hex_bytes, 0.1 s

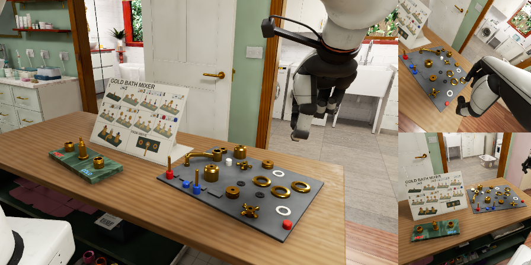R 214 203 532, -8 100 2, 29 1 96, 33, tips 22 29 162, 22 105 163, 9 62 105, -14 57 94, -31 55 84. Base. Camera 464, 1 36 93, 100 -2 0

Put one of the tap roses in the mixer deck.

7AE9268177F2809838C00800800800800800800800800800800800800800800800800800800
